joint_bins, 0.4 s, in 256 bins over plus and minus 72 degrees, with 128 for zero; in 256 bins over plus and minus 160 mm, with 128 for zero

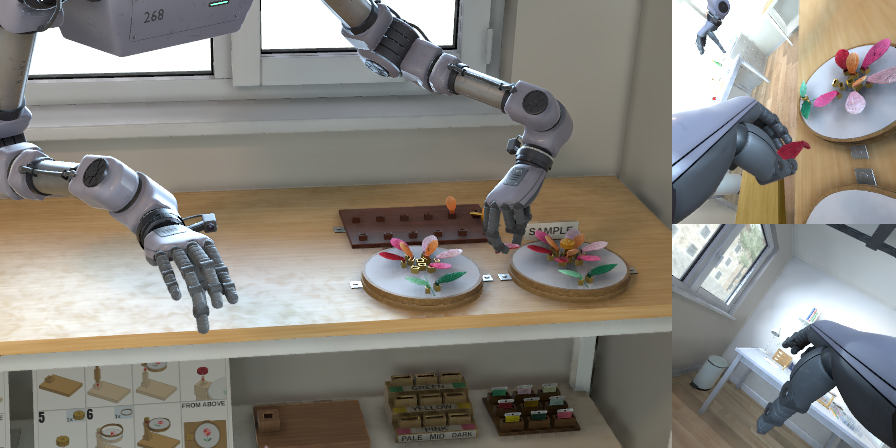R joints -32 2 134 137 29 -134, 406 -235 252, 67 -20 -71, 67 -25 70, 96, tips 15 -12 123, 26 105 124, 5 106 125, -16 106 122, -40 102 103. L joints -2 47 82 86 -84 -112, 360 470 106, 19 -2 -98, 14 99 0, 22, tips 14 -27 124, 22 -64 125, 5 -64 125, -12 -43 56, -28 -40 51. Torso joints 652. Base. Camera 1383 -1029 930, -63 66 -41, 72 70 2

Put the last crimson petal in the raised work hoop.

128 128 128 128 128 128 255 128 128 128 128 128 128 128 128 128 128 128 128 128 128 128 117 125 148 120 109 105 18 128 128 128 128 128 128 128 128 128 128 128 128 128 128 128 128 128 128 128
